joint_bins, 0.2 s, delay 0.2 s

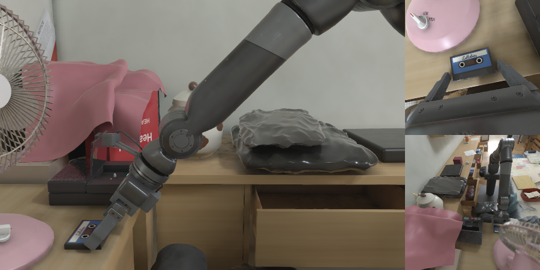R joints -7 52 -4 83 -4 5 10, 858 49 21, 64 0 -77, 0 -100 0, 110. Camera 665 712 329, 2 -98 -21, -100 -2 0

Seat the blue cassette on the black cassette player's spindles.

128 128 128 128 128 128 128 227
